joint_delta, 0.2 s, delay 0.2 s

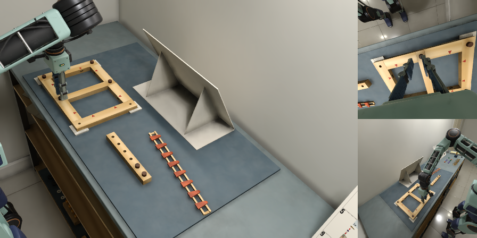R joints 19 63 65 119 104 -56 -90, 388 221 72, 1 0 -100, 1 100 0, 28. Torso joints 456. Base. Camera 11 -841 974, 50 54 -68, 79 -61 10

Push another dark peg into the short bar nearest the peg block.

R658473508554499517390500
